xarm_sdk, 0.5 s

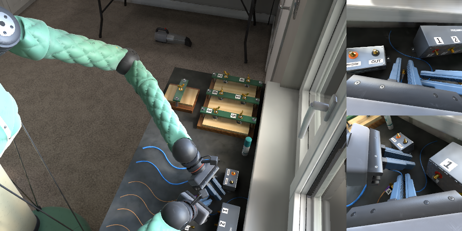R 804 154 873, 35 71 -61, 89 -45 -1, 7. L 843 194 869, 72 -28 -63, -36 -93 0, 16. Camera 857 -420 1931, -20 65 -73, 96 29 0
right.set_servo_cartesian([803.6, 154.4, 873.3, -179.5, -52.1, 62.8])
right.set_gripper_position(56)
left.set_servo_cartesian([843.0, 193.7, 868.9, 179.6, -51.1, -20.9])
left.set_gripper_position(126)

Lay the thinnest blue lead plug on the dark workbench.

right.set_servo_cartesian([799.4, 147.2, 881.9, -179.5, -52.1, 62.9])
right.set_gripper_position(100)
left.set_servo_cartesian([823.1, 201.8, 911.9, 180.0, -50.7, -21.2])
left.set_gripper_position(254)
